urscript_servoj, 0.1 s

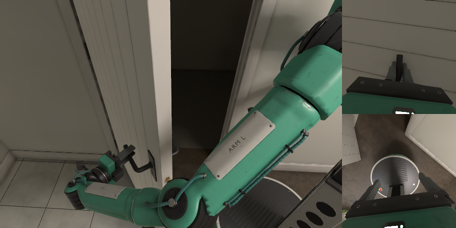R joints 11 23 -78 82 17 -63 71, 255 -88 715, 0 0 -100, 0 -100 0, 110. L joints 6 54 -18 51 -39 97 -33, 440 521 1019, 20 -97 -15, -1 -16 99, 18. Torso joints 918. Camera -4 719 1721, 51 -44 -74, -66 -75 -1
servoj([0.1843, 0.4049, -1.3593, 1.4376, 0.2981, -1.0964, 1.2312]) # right
rq_move(0) # right
servoj([0.1132, 0.9375, -0.3169, 0.8845, -0.6823, 1.6964, -0.5783]) # left
rq_move(214) # left
set_torso([0.918])

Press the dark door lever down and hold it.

servoj([0.1847, 0.4051, -1.3589, 1.4347, 0.3005, -1.0931, 1.2288]) # right
servoj([0.1316, 0.9330, -0.3135, 0.8785, -0.6847, 1.6988, -0.5982]) # left
rq_move(128) # left
